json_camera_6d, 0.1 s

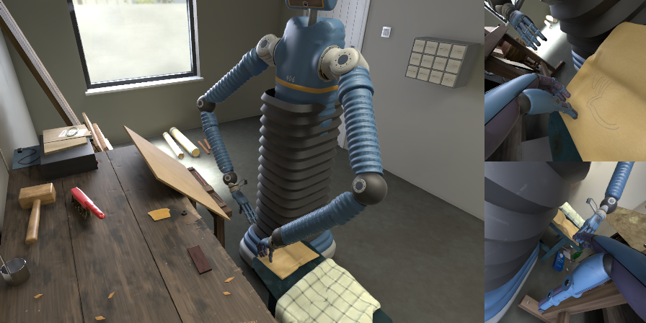R 18 315 1829, 13 93 33, 49 23 -84, 116, tips 16 -20 141, 26 152 119, 4 172 118, -17 156 119. L 139 490 1583, 2 90 44, 52 37 -77, 34, tips 15 -33 144, 23 -82 142, 6 -82 142, -10 -82 138. Camera 1569, 1 -88 -48
{"right": {"position": [0.018, 0.315, 1.829], "rotation": [0.861, -0.272, 0.430, 0.492, 0.230, -0.840], "gripper": 0.116, "thumb": [0.016, -0.020, 0.141], "index": [0.026, 0.152, 0.119], "middle": [0.004, 0.172, 0.118], "ring": [-0.017, 0.156, 0.119]}, "left": {"position": [0.139, 0.490, 1.583], "rotation": [0.855, -0.244, 0.457, 0.518, 0.371, -0.771], "gripper": 0.034, "thumb": [0.015, -0.033, 0.144], "index": [0.023, -0.082, 0.142], "middle": [0.006, -0.082, 0.142], "ring": [-0.010, -0.082, 0.138]}}

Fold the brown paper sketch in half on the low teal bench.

{"right": {"position": [0.018, 0.315, 1.829], "rotation": [0.861, -0.271, 0.430, 0.492, 0.231, -0.839], "gripper": 0.116, "thumb": [0.015, -0.020, 0.142], "index": [0.026, 0.152, 0.120], "middle": [0.004, 0.172, 0.118], "ring": [-0.017, 0.155, 0.119]}, "left": {"position": [0.145, 0.498, 1.574], "rotation": [0.844, -0.253, 0.473, 0.536, 0.364, -0.762], "gripper": 0.033, "thumb": [0.015, -0.033, 0.144], "index": [0.023, -0.081, 0.142], "middle": [0.006, -0.081, 0.142], "ring": [-0.010, -0.083, 0.138]}}
